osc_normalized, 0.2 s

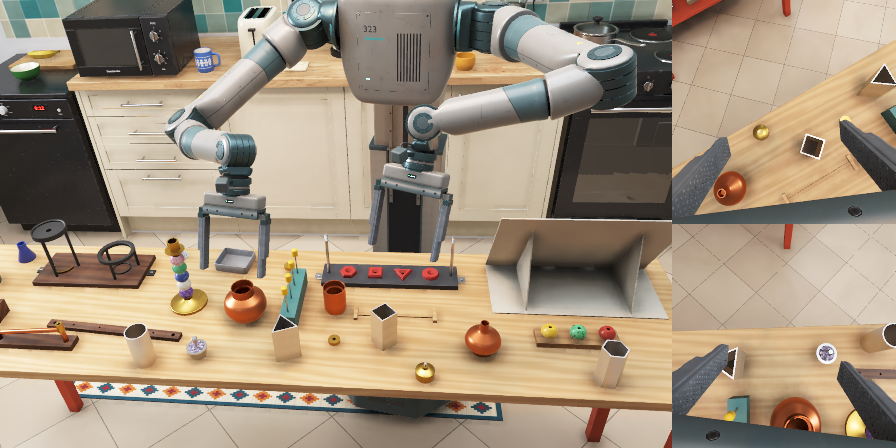R 688 -250 251, 43 0 -90, -2 -100 0, 128. L 618 118 312, 42 -9 -91, -22 -98 0, 128. Base. Camera 1565 289 1049, -78 -26 -57, -27 96 -6

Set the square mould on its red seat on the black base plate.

[0.008, 0.013, -0.001, 0.000, 0.000, 0.000, -1.00, 0.007, 0.008, -0.005, -0.003, 0.002, 0.000, -1.00, -0.031, -0.037, 0.019]
